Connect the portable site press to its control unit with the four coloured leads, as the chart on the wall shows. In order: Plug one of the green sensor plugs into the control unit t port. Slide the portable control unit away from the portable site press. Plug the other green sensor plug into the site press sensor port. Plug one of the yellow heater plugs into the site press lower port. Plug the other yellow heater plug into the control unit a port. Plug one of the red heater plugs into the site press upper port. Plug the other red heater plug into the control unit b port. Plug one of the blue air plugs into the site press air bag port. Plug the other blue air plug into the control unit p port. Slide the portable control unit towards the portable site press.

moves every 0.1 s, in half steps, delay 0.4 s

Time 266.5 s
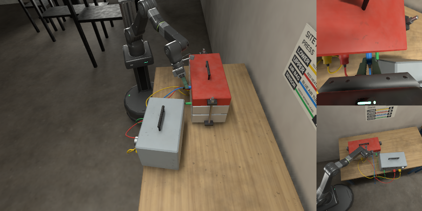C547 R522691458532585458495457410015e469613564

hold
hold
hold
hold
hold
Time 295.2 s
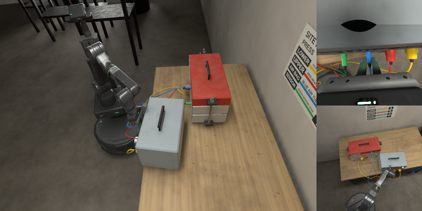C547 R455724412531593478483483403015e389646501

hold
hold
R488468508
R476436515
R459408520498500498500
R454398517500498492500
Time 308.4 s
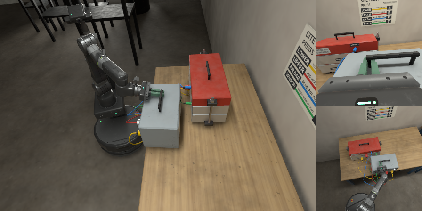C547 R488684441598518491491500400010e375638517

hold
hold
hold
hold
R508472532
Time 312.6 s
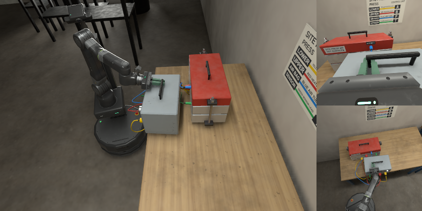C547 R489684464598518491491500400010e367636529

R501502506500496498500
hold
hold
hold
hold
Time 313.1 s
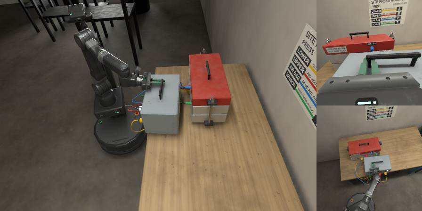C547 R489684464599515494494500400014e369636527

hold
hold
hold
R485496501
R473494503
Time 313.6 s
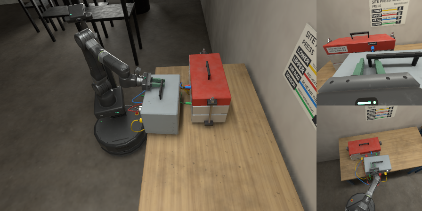C547 R489685465599515495495500400030e369636527

R463492502
R462492498
R470494479
R478498459500502500500
R485500436
R488498422500502500500
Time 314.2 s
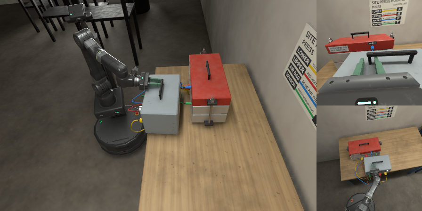C547 R483684465599515495494500400030e365635530

R487500414500502500500
R487500416500502500500
R488500428500502500500
R493498447
R504498472
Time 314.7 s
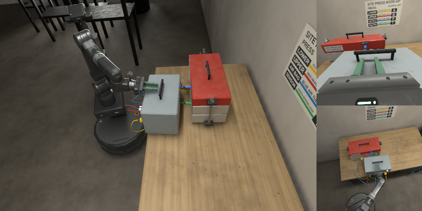C547 R479684450599515493493500400030e369637521

R514500491500502500500
R525502499
R531502500
R533504499
R529502500
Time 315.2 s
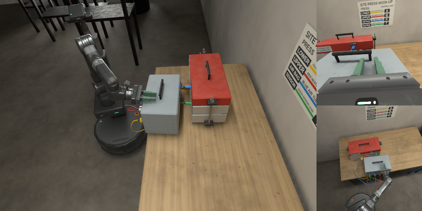C547 R478684435599515493492500400030e373639513

R520500500
R514500501
hold
hold
R498498502
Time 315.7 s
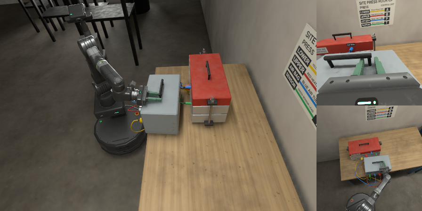C547 R486685435599515492492500400030e377640511

hold
R498498502500500500470
hold
hold
hold
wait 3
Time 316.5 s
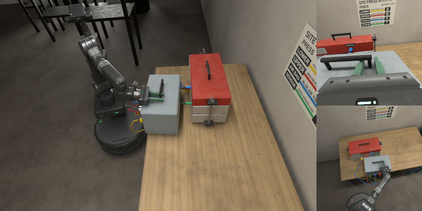C547 R487685435598515492492500400030e378640510

hold
R499488506
R501476506
R502466509
R504458511
R506462511
R510460510
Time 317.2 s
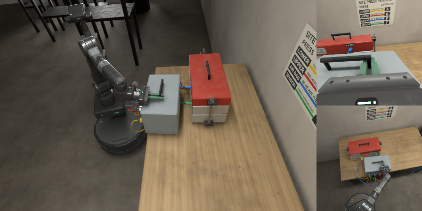C547 R487685434598516492492500400010e378640511

R514460509499498494500
R519460508
R523460507499496494500
R523460505
R523460507
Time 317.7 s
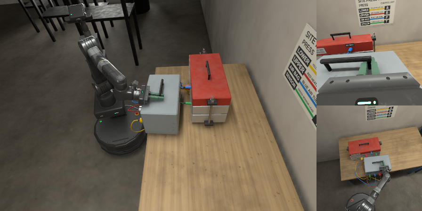C547 R487685434598518492491500400010e377640511

R523460507500496492500
R521460508
hold
hold
R514460513
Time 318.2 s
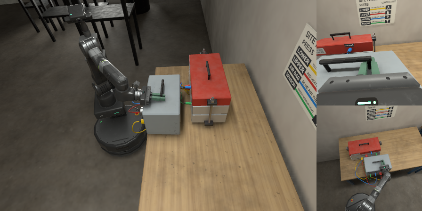C547 R490685433598518494494500400010e379641509

hold
R510470510
R505480507
R501490504
R500500502499500496520
R498502502
hold
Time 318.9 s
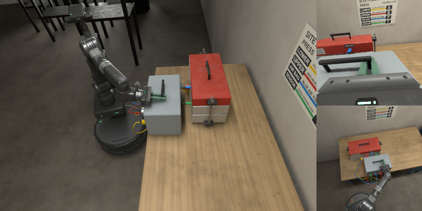C547 R490685433598517494494500400010e380641509

hold
hold
hold
hold
hold
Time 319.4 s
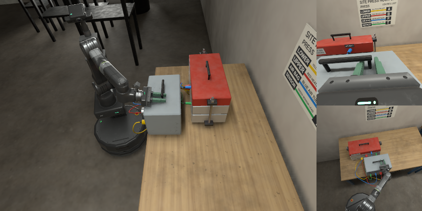C547 R490685433599515494494500400030e380641508

R485494503
R469492504
R452490504
R446490505500498500520
R442482504
R447470507498500502500
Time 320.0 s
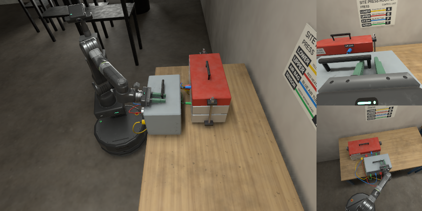C547 R488685433599515494494500400030e378641509

R466444515484502507500
R489420522470502514500
R507406526462502517500
R517406526457502518500
R530416525453500521500
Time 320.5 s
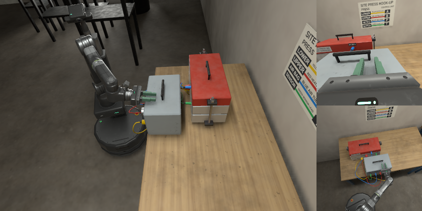C547 R475680434599516494494498400034e371638516

R544428525446498521500
R560444525440494522500
R570456525436492523500
R577466522434492523500
R579468523432490523500
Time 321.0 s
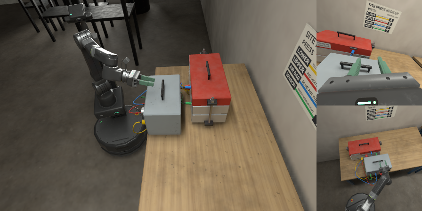C547 R479657440595529485497459409050e368636526

R585476524433490525500
R589482523435490527500
R596490522437488528500
R596496520441488529500
R582498517450492524500
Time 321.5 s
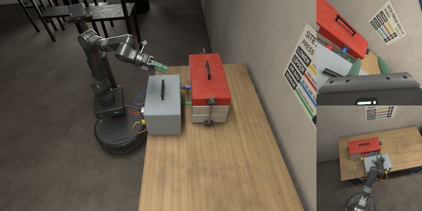C547 R499647447589536472518416449050e380638524

R563498513461494518500
R531496507478496510500
R508498502
hold
R498498502
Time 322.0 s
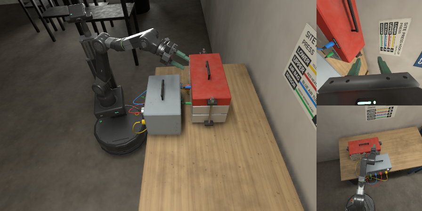C547 R524645452582541460544410498050e400645521

R495500503500500500540
R475498511
R450494522502500498500
R426494533503500496500
R414496539503500496500
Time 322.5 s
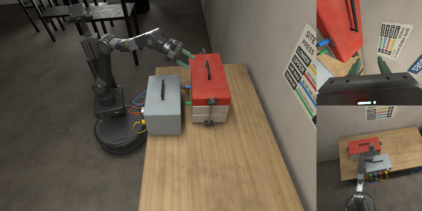C547 R527645452581541458547412505050e402646521

R407496542503500496500
R407496544503500496500
R407496544505500497500
R407496542
R408496540502500498500
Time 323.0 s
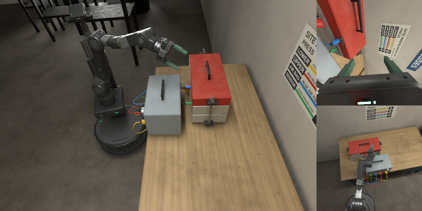C547 R510644460582539459545411503090e380638529

R410496540503500496500
R421496535
R441498527502500498500
R469500514
hold
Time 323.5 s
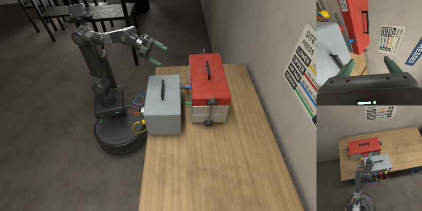C547 R486644471583538460542409501090e354635538

hold
hold
hold
hold
hold
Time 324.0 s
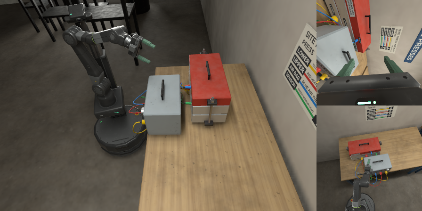C547 R476643476584537460540409500090e345636541

R498500498
hold
hold
hold
hold
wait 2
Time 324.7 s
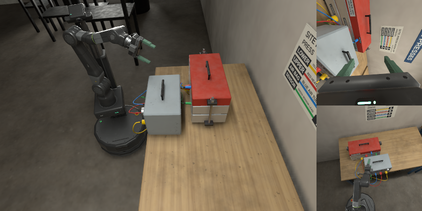C547 R476643476584537460541409500090e346636541

hold
hold
hold
hold
hold
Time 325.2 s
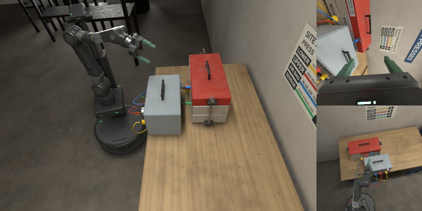C547 R476643476584537460541409500090e346636541

hold
hold
hold
hold
hold
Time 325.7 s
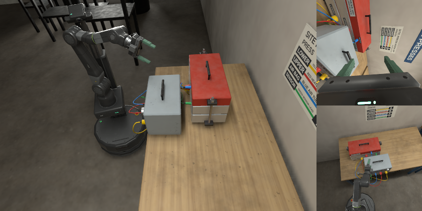C547 R476643476584537460541409500090e346636541

done
